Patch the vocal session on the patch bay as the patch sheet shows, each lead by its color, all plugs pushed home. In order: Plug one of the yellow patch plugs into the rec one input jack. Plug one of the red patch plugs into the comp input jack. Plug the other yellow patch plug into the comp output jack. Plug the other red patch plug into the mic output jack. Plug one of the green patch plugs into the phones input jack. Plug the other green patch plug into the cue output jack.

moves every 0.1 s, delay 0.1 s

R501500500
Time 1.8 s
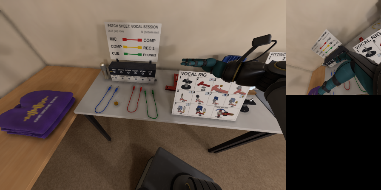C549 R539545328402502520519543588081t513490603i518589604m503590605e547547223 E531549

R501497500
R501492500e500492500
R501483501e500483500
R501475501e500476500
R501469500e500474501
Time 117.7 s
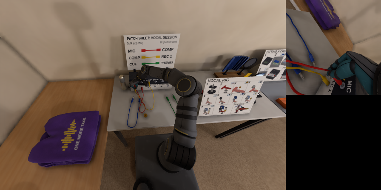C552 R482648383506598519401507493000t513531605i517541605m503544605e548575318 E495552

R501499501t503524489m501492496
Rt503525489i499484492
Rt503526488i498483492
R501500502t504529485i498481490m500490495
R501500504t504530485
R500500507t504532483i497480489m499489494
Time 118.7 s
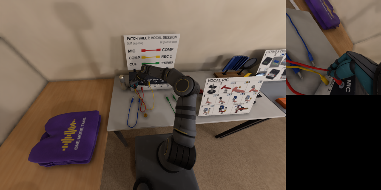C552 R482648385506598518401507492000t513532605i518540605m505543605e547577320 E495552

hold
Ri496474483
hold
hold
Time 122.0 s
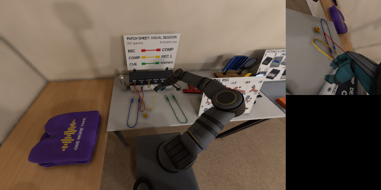C552 R536649376499595532402506479028t513519604i518560605m504560605e580576298 E495552

R545528495486496501500
R532528496489497501500
R517524498
R507518499497500500500
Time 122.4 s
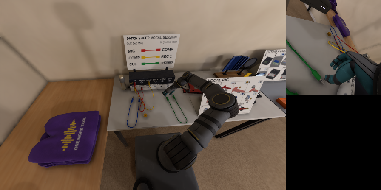C552 R552659373496599516404501474028t513519604i518560605m504560605e582586302 E495552

R502510500
R500504500
hold
hold
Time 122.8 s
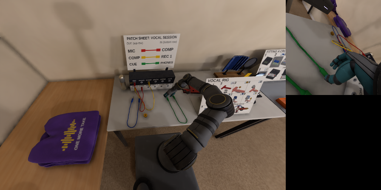C552 R555664373496599513404500473028t513519604i518560605m504560605e583589303 E495552

hold
R500504500
R499509500
R499515500
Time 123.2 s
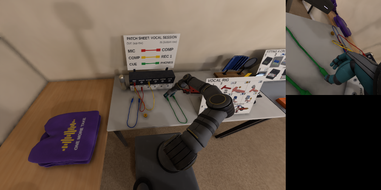C552 R555665372496599513404500474028t513519604i518560605m504560605e583589303 E495552

R500517500
R500516500
R500513500
R500508500
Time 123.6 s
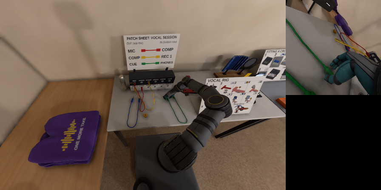C552 R554671372496599513404500474028t513519604i518560605m504560605e583592305 E495552

hold
hold
Rt500502500i500498500m500497500
Rt500508500i500492500m500492500
Rt500502500i500497500m500499500
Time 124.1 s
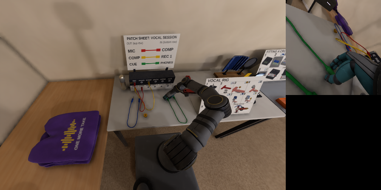C552 R554672372496599513404499474026t513520604i518560605m504558605e583593305 E495552

Rt500506499i500495499m500499499
Rt501512497i500491498m500497499
Rt501516495i500488497m500494498
hold
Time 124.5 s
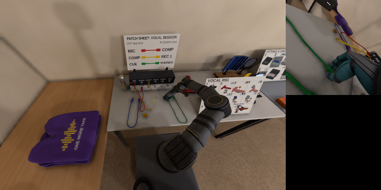C552 R554672372496599513404499474012t513529603i518554605m504554605e583593305 E495552

Ri500491498m500495499
Rt501509497
R501496500
R501490500t501511497i499491497m500495498
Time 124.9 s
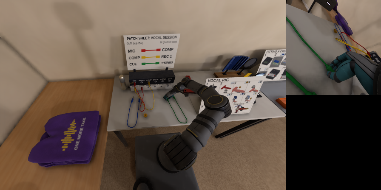C552 R554672373496599513404499474010t513530603i518553605m503553605e583593305 E495552

R500480500i499491497m500495498
R499473500t501510497i499493498
R500474500t501507497i500494498m500497499
R500480500
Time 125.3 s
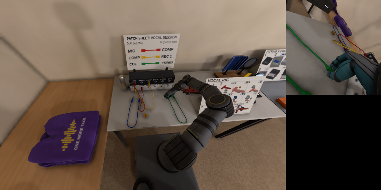C552 R554665372496599513404500474010t513530603i517552605m503552605e583590304 E495552

R500489501
hold
hold
hold
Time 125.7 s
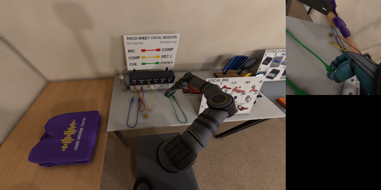C552 R554661372496599513404500474011t513529603i518552605m503552605e582587303 E495552

R495497503502503497500
R490494506503506493500
R481494513504509487500
R476497519503511483500
R476503526502511483500
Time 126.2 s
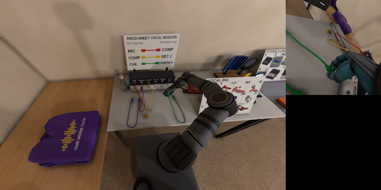C552 R551660375505599516402508479011t513529603i518552605m503552605e580583303 E495552

R480507529500510486500t501510497
R487509529500506491500t501511497i499493498m500496499
R493508525t501513496i499492497
R498505517m501495498
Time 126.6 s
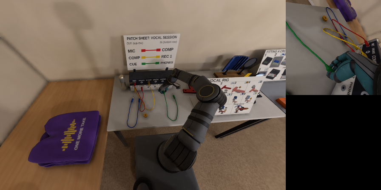C552 R545661384524596515404525491010t513529603i518552605m503552605e570581311 E495552

R499502511i500491497
Rt500508498i500494499m500497499
Rm500497499
Ri500494498
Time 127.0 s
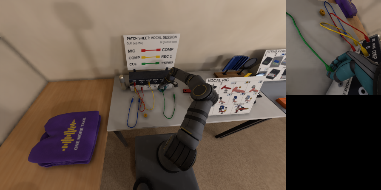C552 R544663389525596515404527492010t513529603i518552605m504552605e567585315 E495552

hold
hold
hold
R501500502501501500500
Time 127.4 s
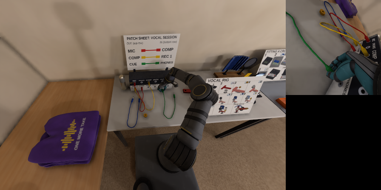C552 R544663389525596515404527492011t513529604i518552605m504552605e568585314 E495552

R501500505
R500500508
R499499510
R499500511
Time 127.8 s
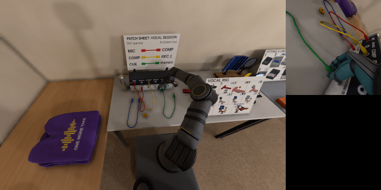C552 R544663391525595516404527493011t513529604i518552605m504552605e567585315 E495552

R499500512
R500500511
R499500510
Rt500510496i499493498m500496499
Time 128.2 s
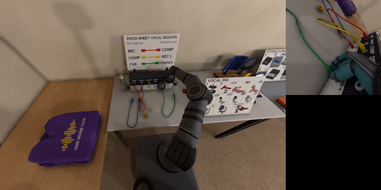C552 R544663395525596515404527492011t514529604i518552605m504552605e565589318 E495552

R500500505t499512496
Rt499513495i499492497m500496498
hold
Ri500491497m500495498
Rt499510497i500493498m500496499
R500500502t499503499i500498500m500499500
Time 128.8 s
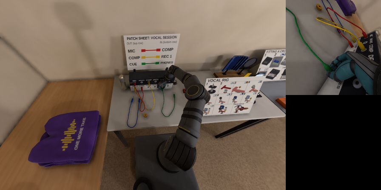C552 R544663396525595515404527492010t515530604i518552605m504552605e564590319 E495552

R500500501t500499500i499500500m500501500
R501500500t500499500i499501500
R501501497t500498500i500502500m500502500
R501502489501500500500i500502500m500502500
R501502481502500500500m500502500
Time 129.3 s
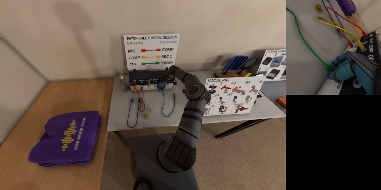C552 R544663395525595516404527493014t515527604i518554605m504554605e564589318 E495552

R502502475503499500500t500499500
R502502475503499501500t499498500
R501502482
R501501491501500500500t499497500i500501500
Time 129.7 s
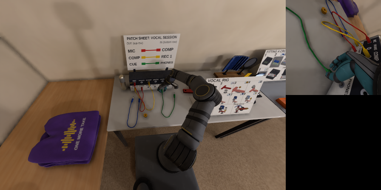C552 R544664387525595520404527493017t515526604i518555605m504555605e569583313 E495552

Rt499497500m500501500
R500500500500500500500t499501500i500498500m500498500
Rt499503500i500496500m500496500
Ri500496500
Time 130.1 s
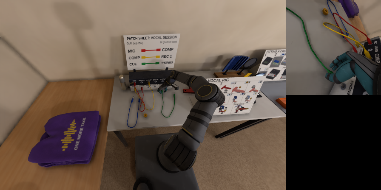C552 R544664386525595520404527493018t513524604i518554605m504555605e570581311 E495552

Rt499503501i500496500m500495500
Ri500496500m500496500
Rt500503500i500496500m500495500
Rt500505500i500495500m500495500
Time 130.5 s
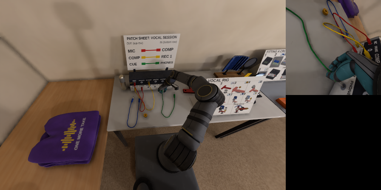C552 R544664386525595520404527493009t513527605i518549605m504549605e570581311 E495552

Rt500505500i500495500m500495500
Rt500505500i500495500m500495500
Rt500505500i500496500
Rt500502500i500498500m500499500
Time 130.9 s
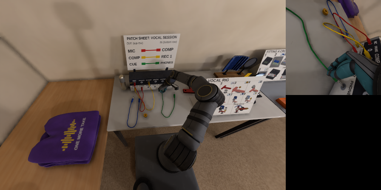C552 R544664386525595520404527493000t513533605i518544606m504543605e570581311 E495552

Rt501511496i499492497m500497498
R500500501t503524488i498483492m500492496
Rt504528485i498480490m500490495
Rt503519491i499486493m501494497
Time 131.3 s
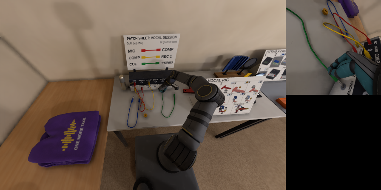C552 R544664386525595520404527493000t512538603i518542605m503540604e570581311 E495552

Rt502508496i499493497m500498499
R500499501t501499500i500499500m499501501
R500499502t500498500i501498500m499501501
R500500504
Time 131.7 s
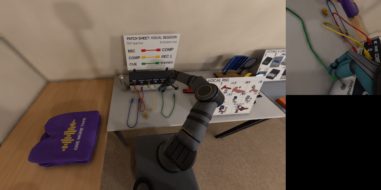C552 R544664386525595520404527493000t512537603i518543606m503541605e570581311 E495552

R500500506t500500499i500498499
R500500508
R500500509
R499500509
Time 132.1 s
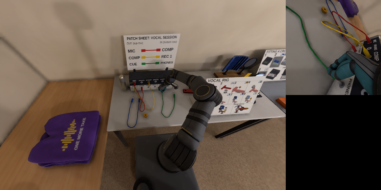C552 R544664389525595520404527493000t512535603i518541605m503541605e569583312 E495552

hold
R500500503
hold
hold
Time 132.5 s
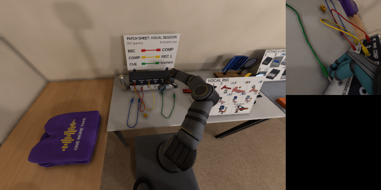C552 R544664391525595520404527493000t511535603i518540605m503541605e568584314 E495552

R500500500500501501500t500501499i501502500
R501500500500502503500t500497500i502507502m500504500
R501501501499503505500t500488501i501514502m500512501
R502502501499503507500t500484501i501519502m500516501
R502502501499504508500t500486501i500517500m500514500
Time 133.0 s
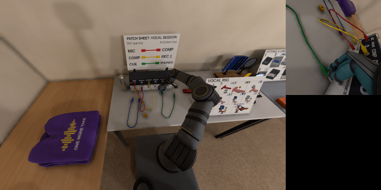C552 R544665391522596519403523495007t511528603i519547607m503548606e569585314 E495552

R502502500499504508500
R502502500499504508500t501497500i499505498
R502503500499504509500m500502500
R501502501499505509500t501500500
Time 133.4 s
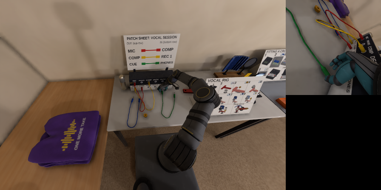C552 R545666391513598517401513500029t512518604i519560606m503559605e572588313 E495552

R501503501499505508500i499500500
R502504500499504507500t501501501i499499500
R501506500499503506500
R501509500499502505500
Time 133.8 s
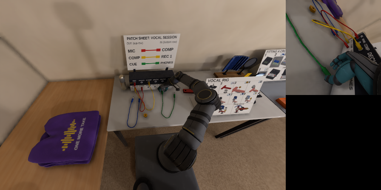C552 R545667391504599515400503505029t513518604i518560605m503560605e575592313 E495552

R500512500
R500512500
R500510500
R500506500
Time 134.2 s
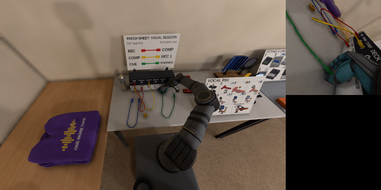C552 R545671391501599514400500507028t513519605i518560605m503560605e576595313 E495552

hold
hold
Rt500506500i500495500m500494500
Ri500490500m500490500
Rt500506500i500492500m500495500
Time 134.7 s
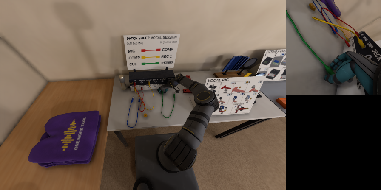C552 R545672391500599515400500507027t513519605i518559605m503559605e576596313 E495552

R502503500t500506500m500494500
Rt500505500i500494500
R502503500t500506498i500493498m500497499
Rt501511496i500489497m500495498
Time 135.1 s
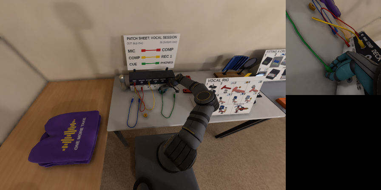C552 R544671391500599515400499507014t513526605i517554606m503551606e576596313 E495552

Rt501514495i500488496m501494497
R502502500t501514495
R502500499i499490496
R502497497t501515495i499489496m500493497e504498496
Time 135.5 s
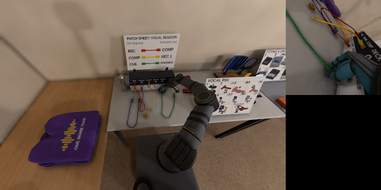C552 R544672391500599515400499507010t513528604i518551606m504550605e576596313 E495552

R501491495
R500484493t500510497i500493498m500495498
R500479491
R501480492
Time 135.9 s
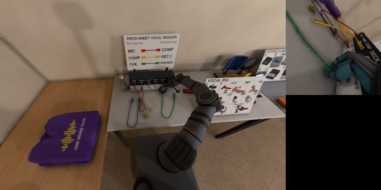C552 R545669389501599515400500507010t513528604i518551605m503550605e577594311 E495552

R501484494
R501490496
hold
hold
